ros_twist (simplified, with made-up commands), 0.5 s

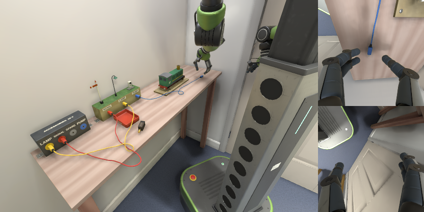R 178 -244 84, 28 -17 -94, 89 -32 32, 126, tips 0 -75 146, 12 74 147, -12 74 147. L 492 -109 59, 15 -11 -98, 91 41 9, 50, tips 0 34 145, 12 -33 146, -12 -33 147. Base. Camera -360 559 464, 78 -30 -55, -39 -92 -5

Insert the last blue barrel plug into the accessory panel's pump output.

right_twist: {linear: {x: 0.000, y: -0.001, z: 0.000}, angular: {x: 0.00, y: 0.00, z: 0.00}}
right_gripper: {position: 0.126}
right_thumb: {thumb_x: 0.000, thumb_y: 0.000, thumb_z: 0.000}
right_index: {index_x: 0.000, index_y: 0.000, index_z: 0.000}
right_middle: {middle_x: 0.000, middle_y: 0.000, middle_z: 0.000}
left_twist: {linear: {x: 0.000, y: -0.001, z: 0.000}, angular: {x: 0.00, y: 0.00, z: 0.00}}
left_gripper: {position: 0.051}
left_thumb: {thumb_x: 0.000, thumb_y: 0.000, thumb_z: 0.000}
left_index: {index_x: 0.000, index_y: 0.000, index_z: 0.000}
left_middle: {middle_x: 0.000, middle_y: 0.000, middle_z: 0.000}
cmd_vel: {linear: {x: 0.000, y: 0.000}, angular: {z: 0.000}}
